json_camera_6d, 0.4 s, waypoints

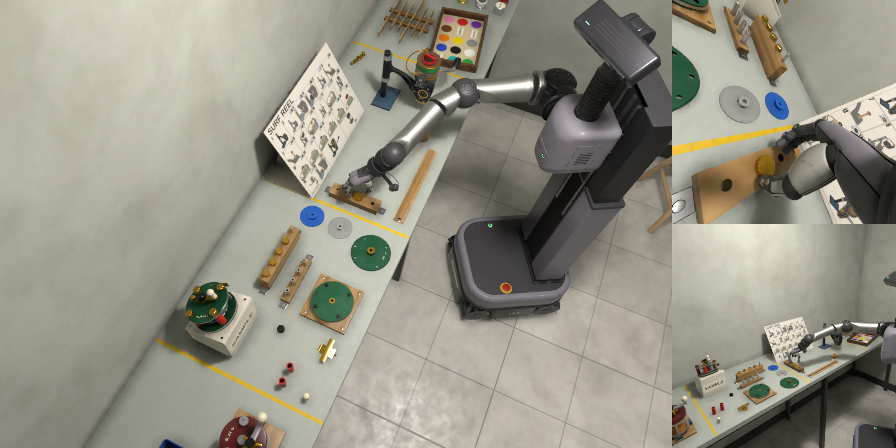R 72 -100 1737, 0 50 87, -100 7 -4, 40, tips 13 13 104, 20 65 105, 5 66 105, -8 34 55. Base. Camera 1515, 0 -50 -87
{"arm": {"position": [0.072, -0.100, 1.737], "rotation": [0.080, 0.866, -0.494, -0.997, 0.069, -0.041], "gripper": 0.040, "thumb": [0.013, 0.013, 0.104], "index": [0.020, 0.065, 0.105], "middle": [0.005, 0.066, 0.105], "ring": [-0.008, 0.034, 0.055]}, "base": [0.000, 0.000, 0.000]}

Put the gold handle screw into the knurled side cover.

{"arm": {"position": [0.073, -0.092, 1.754], "rotation": [0.080, 0.866, -0.494, -0.997, 0.069, -0.040], "gripper": 0.040, "thumb": [0.013, 0.013, 0.104], "index": [0.020, 0.066, 0.105], "middle": [0.005, 0.066, 0.105], "ring": [-0.008, 0.034, 0.055]}, "base": [0.000, 0.000, 0.000]}
